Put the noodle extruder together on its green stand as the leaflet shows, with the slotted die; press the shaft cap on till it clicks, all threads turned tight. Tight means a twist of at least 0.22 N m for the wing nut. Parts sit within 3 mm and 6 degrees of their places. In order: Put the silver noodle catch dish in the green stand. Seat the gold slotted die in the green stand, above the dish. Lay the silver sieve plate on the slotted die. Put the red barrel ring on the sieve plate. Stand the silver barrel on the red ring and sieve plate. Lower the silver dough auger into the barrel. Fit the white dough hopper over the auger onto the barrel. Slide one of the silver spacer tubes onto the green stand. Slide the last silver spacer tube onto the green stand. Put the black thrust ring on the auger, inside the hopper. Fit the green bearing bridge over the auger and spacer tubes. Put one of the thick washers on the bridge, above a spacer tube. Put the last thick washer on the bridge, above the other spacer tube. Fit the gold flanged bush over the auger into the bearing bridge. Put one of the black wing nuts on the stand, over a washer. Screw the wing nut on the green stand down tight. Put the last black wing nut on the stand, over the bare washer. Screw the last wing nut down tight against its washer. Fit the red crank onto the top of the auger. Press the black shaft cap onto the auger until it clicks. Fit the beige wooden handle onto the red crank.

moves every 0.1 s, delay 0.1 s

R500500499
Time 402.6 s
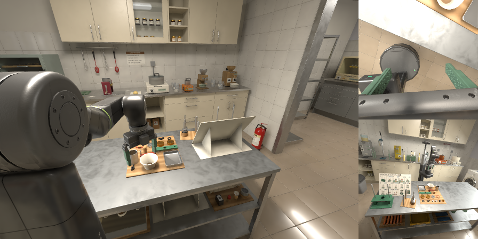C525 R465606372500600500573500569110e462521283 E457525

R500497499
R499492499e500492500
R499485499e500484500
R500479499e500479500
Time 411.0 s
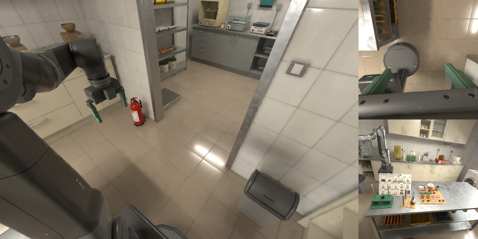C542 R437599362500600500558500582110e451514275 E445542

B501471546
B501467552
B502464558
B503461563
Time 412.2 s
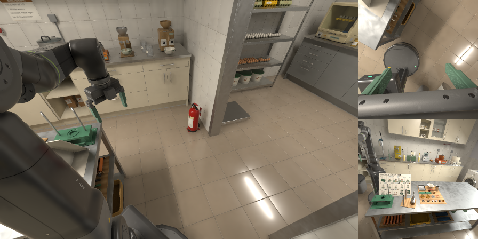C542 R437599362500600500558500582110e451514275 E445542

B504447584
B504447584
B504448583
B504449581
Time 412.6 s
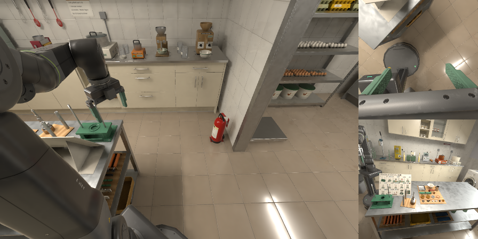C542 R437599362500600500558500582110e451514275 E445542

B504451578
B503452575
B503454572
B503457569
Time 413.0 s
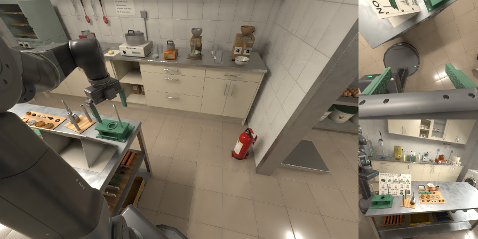C542 R437599362500600500558500582110e451514275 E445542

B503460565
B502463560
B502466554
B501469548
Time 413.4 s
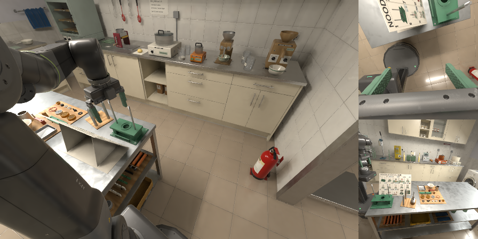C542 R437599362500600500558500582110e451514275 E445542

B501473543
B501477537
B501481530
B500486523
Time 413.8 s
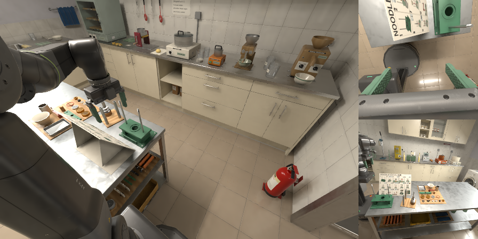C542 R437599362500600500558500582110e451514275 E445542

B500490516
B500494509
hold
hold
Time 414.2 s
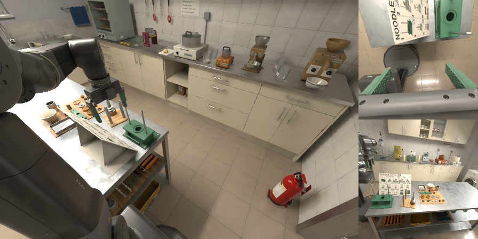C542 R437599362500600500558500582110e451514274 E445542

hold
B500497500
B500491501
B500484501
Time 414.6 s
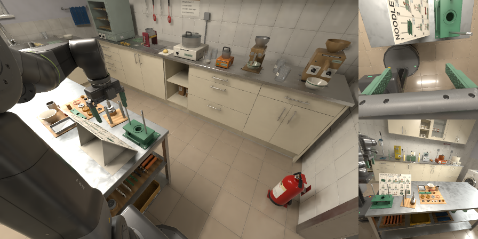C542 R437599363500600500558500582110e452514275 E445542

B501477500
B501470500
B501464501
B501458501
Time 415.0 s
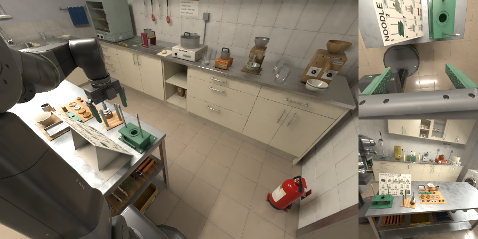C542 R437599362500600500558500582110e451514275 E445542

B501452501
B501446501
B501442501
B501438501
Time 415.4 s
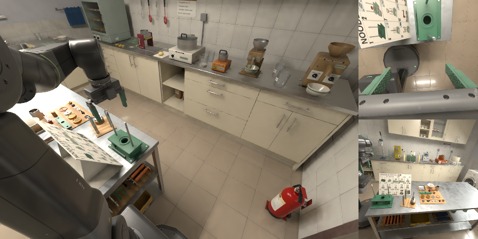C542 R437599362500600500558500582110e451514275 E445542

B501435501
B501432501
B501430501
B501429501
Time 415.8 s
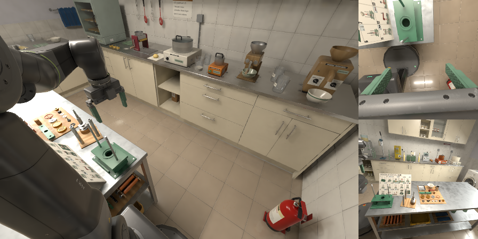C542 R437599362500600500558500582110e451514275 E445542

B502428501
B502428501
B502429501
B501431501
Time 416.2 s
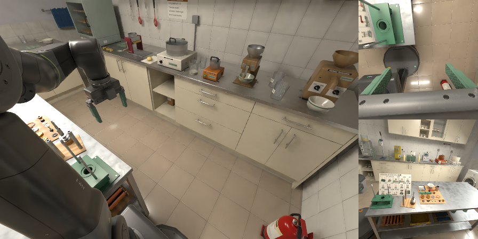C542 R437599362500600500558500582110e451514275 E445542

B501433501
B501436501
B501440501
B501444501
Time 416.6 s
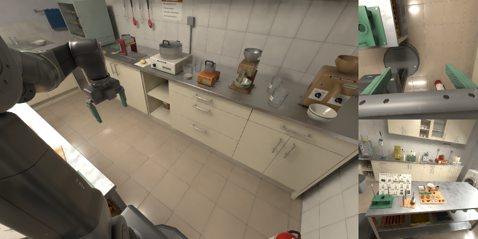C542 R437599362500600500558500582110e451514274 E445542

B501449501
B501455501
B501461500
B501466500
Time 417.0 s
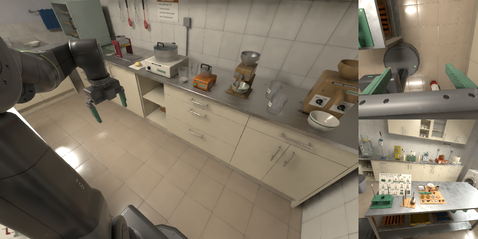C542 R437599362500600500558500582110e451514274 E445542

B501473500
B500480501
B500487500
B500494500
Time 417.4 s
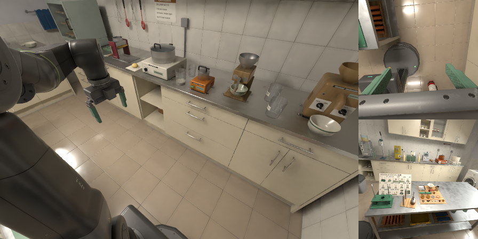C542 R436599362500600500558500582110e451514274 E445542

B500497503
B500496508
B500491515
B500487522
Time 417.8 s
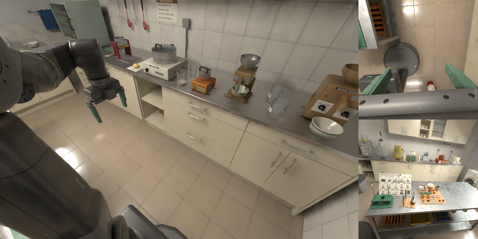C542 R437599363500600500558500582110e451514275 E445542

B501483529
B501479535
B501475541
B501472547
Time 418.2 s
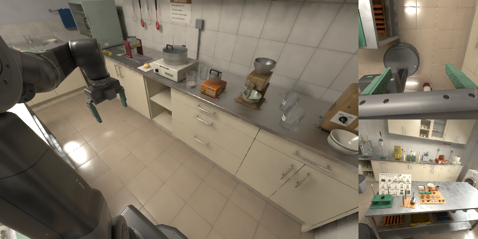C542 R437599362500600500558500582110e451514275 E445542

B501468553
B502465558
B502463563
B503460567
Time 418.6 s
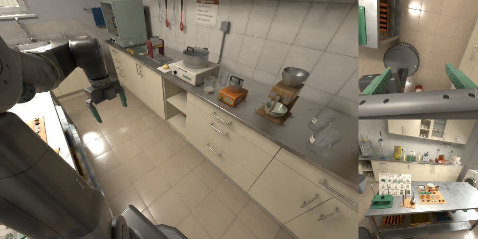C542 R437599362500600500558500582110e451514275 E445542

B503458571
B503456574
B503454577
B503452580
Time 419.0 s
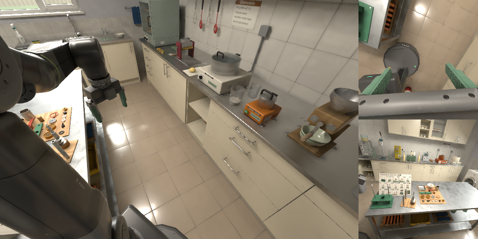C542 R437599362500600500558500582110e451514275 E445542

B504451582
B504451584
B504450584
B504450584
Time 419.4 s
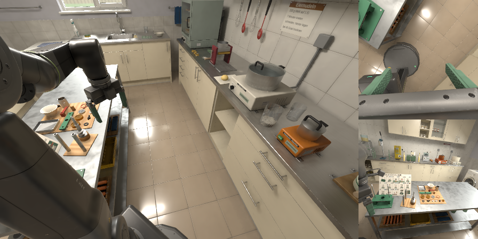C542 R437599362500600500558500582110e451514275 E445542

B504450584
B504451583
B503452581
B503453579
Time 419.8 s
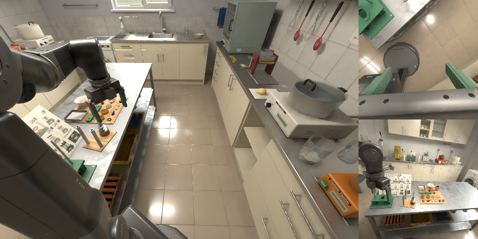C542 R437599362500600500558500582110e451514275 E445542

B503454577
B503456574
B503458570
B503461566
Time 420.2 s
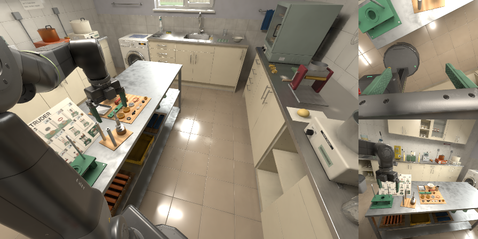C542 R437599362500600500558500582110e451514275 E445542

B502464561
B502467556
B501470551
B501473546
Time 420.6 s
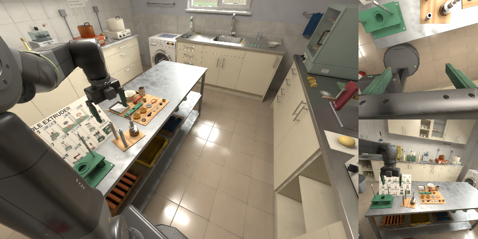C542 R437599362500600500558500582110e451514275 E445542

B501476540
B501480533
B500484526
B500488520
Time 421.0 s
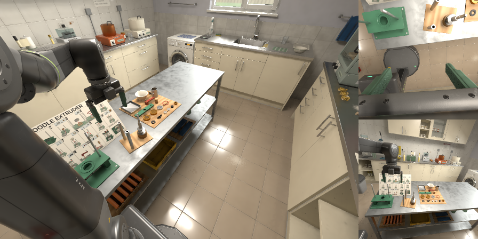C542 R437599362500600500558500582110e451514274 E445542

B500492513
B500496506
hold
hold
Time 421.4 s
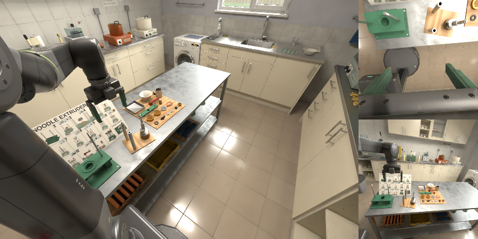C542 R437599362500600500558500582110e451514275 E445542

hold
hold
B500497500
B500492500
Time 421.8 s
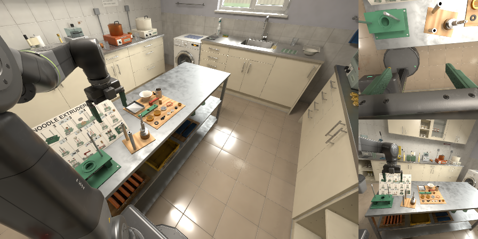C542 R437599362500600500558500582110e451514275 E445542

B501484500
B502476500
B502469500
B502462500
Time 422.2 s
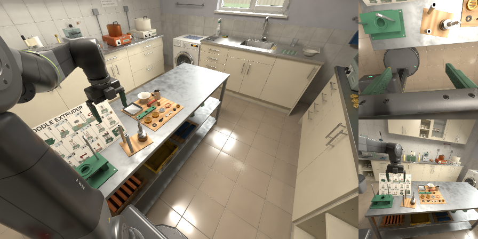C542 R437599362500600500558500582110e451514275 E445542

B502456500
B503450499
B504445499
B504440500
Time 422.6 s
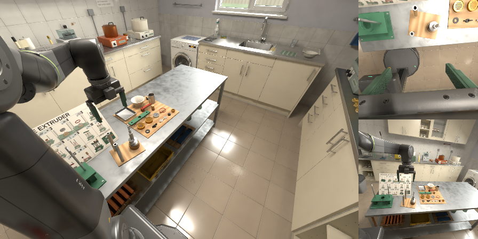C542 R437599362500600500558500582110e451514275 E445542

B504437500
B504434500
B504431500
B504429499
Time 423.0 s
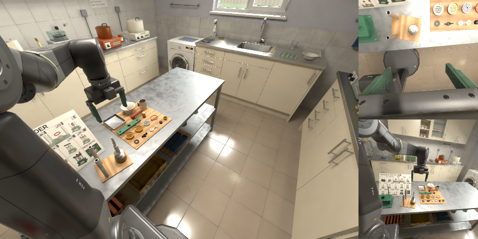C542 R437599362500600500558500582110e451514275 E445542

B504429499
B504429500
B504430500
B504432499
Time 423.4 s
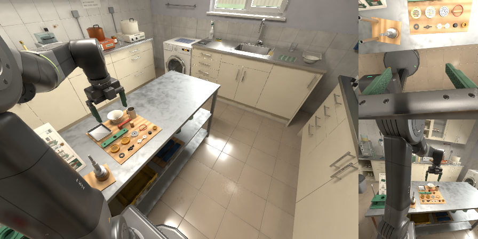C542 R437599362500600500558500582110e451514275 E445542

B504435499
B503438500
B503442500
B503447500
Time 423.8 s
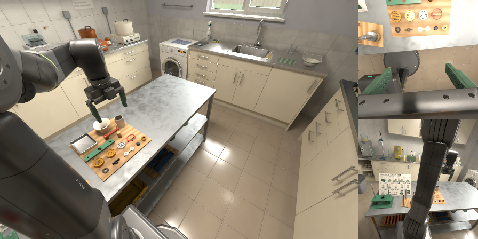C542 R437599362500600500558500582110e451514275 E445542

B503453500
B503459500
B502465499
B501472499
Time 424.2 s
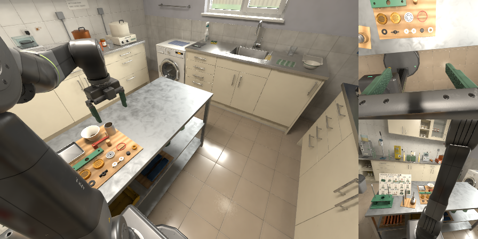C542 R437599362500600500558500582110e451514274 E445542

B501479500
B501487500
B501494500
hold
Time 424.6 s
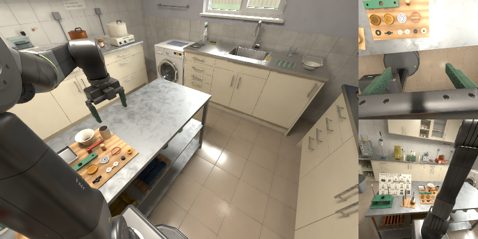C542 R436599362500600500558500582110e451514274 E445542

hold
hold
hold
E505500
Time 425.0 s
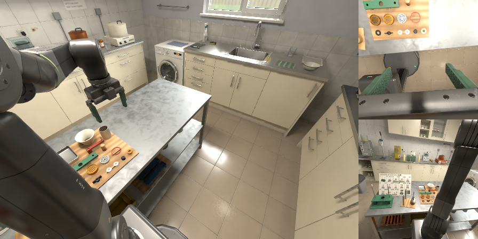C542 R437599362500600500558500582110e451514275 E445542

E525501
E555502
E589504
E618505
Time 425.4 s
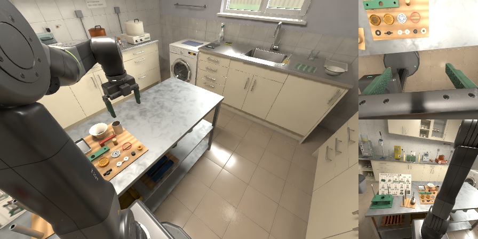C543 R464599373500600500572500569110e461513284 E456542

E638506
E647506
E644506
E630506
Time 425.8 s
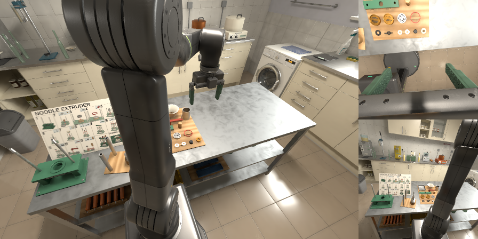C544 R555598369500600500599500515110e502513298 E491544

E604505
E570503
hold
hold
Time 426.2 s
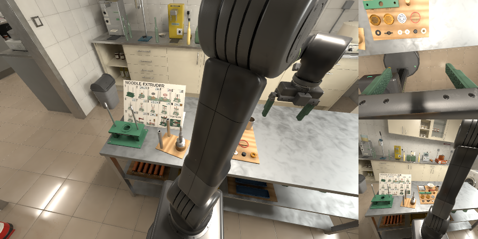C545 R603598341500600500598500479110e528513294 E512545

hold
hold
hold
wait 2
R498489500
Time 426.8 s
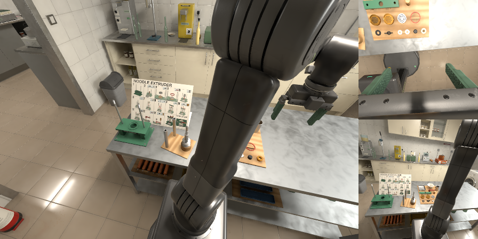C545 R605598340500600500597500477110e529513294 E513545

R498478502500499500500
R496478507500496500500
R493486514500492500460
R489503524500487500460
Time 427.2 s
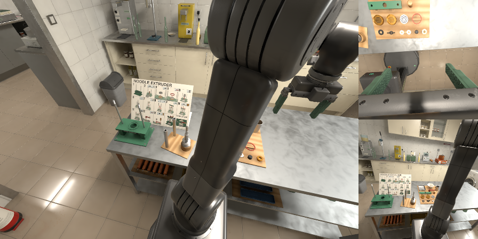C545 R603590343500600500599500483110e527512293 E513545

R485521531500483500460
R482535538500479500460
R480542542500477500460
R479545544501476500460
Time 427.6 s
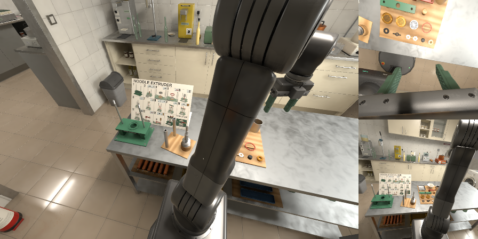C545 R596603359500600499599500513070e531514301 E513545

R479545544501475500460
R479544544501475500460
R479544544501476500465
R480545544501476500500
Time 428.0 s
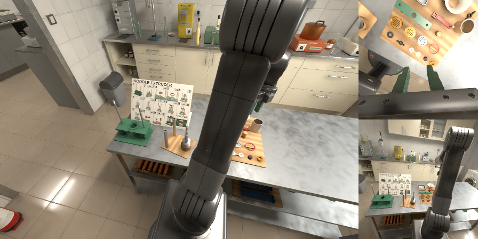C545 R587623378500600499588500548030e535518317 E513545

R480545544501475500500
R480544544501475500500
R479544544501476500500
R479544544501476500500
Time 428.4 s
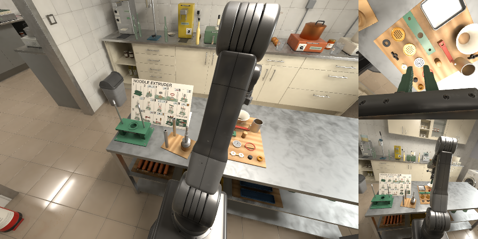C545 R579643398500600499564500577020e537528336 E513545

R480544543501476500500
R482542540501478500500
R485541535501481500500
R489543526501485500500
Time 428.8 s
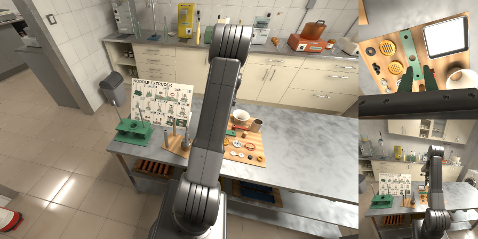C545 R571662415500600499535501594020e537541354 E513545

R492544517501490500500
R496537509501495500500
R499527502
R500514499
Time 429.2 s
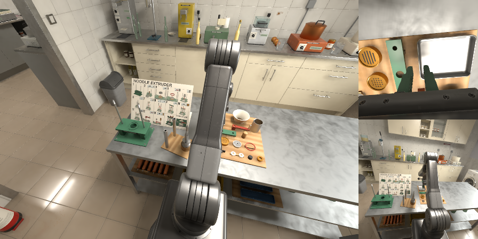C545 R569678420500600500526500597020e538552364 E513545

hold
hold
hold
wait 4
R500509499
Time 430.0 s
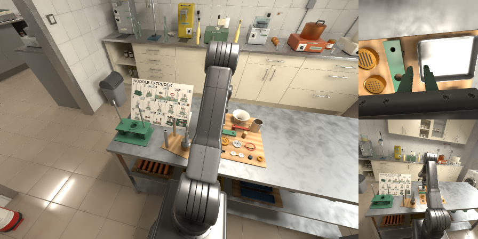C545 R569679420500600500526500596020e538552365 E513545

R500520499
R500525500
R500523500
R499514500
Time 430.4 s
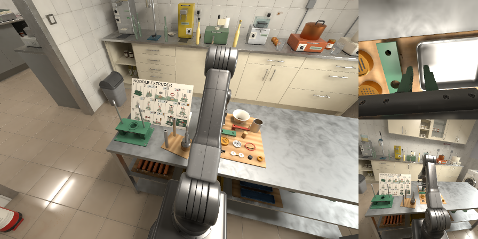C545 R569689420500600500526500596020e539558369 E513545

hold
hold
R500499499500499500480
hold
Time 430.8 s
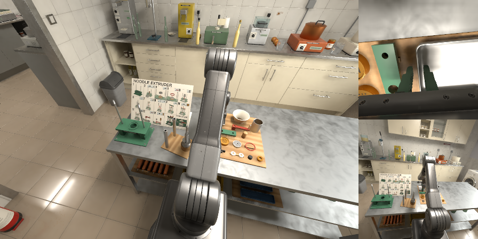C545 R569690420500600500526500597020e539559370 E513545

R500499499
hold
hold
hold
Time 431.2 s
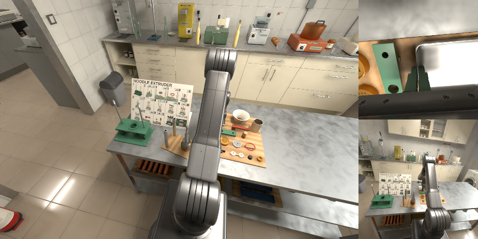C545 R569690420500600500526500597002e539559370 E513545

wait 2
R500487499
R500473499
R500458499
R500449500
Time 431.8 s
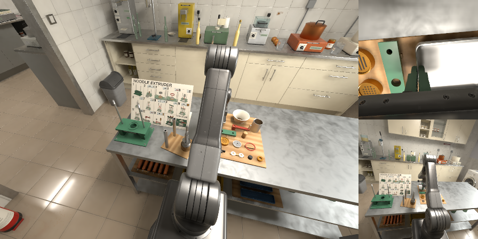C545 R569680420500600499525501597002e538553365 E513545

R500444500
R499445499
R498446499
R496446498
